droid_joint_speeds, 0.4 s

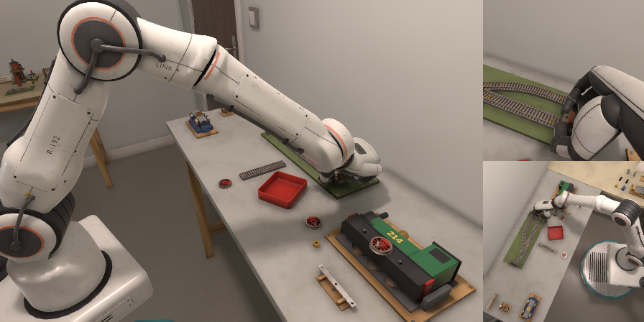R joints 34 31 99 66 36 -78, 714 -238 30, 23 37 -90, 94 -32 11, 12, tips 25 42 155, 25 87 157, 9 63 89, -14 60 80, -31 59 73. Torso joints 456. Base. Camera 67 -578 541, 56 64 -54, 71 -70 -8

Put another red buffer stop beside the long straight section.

[0.00, 0.03, 0.00, 0.04, 0.01, -0.07, 1.00, 0.000, 0.000, 0.000, 0.000, 0.000, 0.000, 0.000, 0.000, 0.000, 0.000, 0.000, 0.000, 0.000, 0.000, 0.000, 0.000, 0.000, 0.000, 0.000]
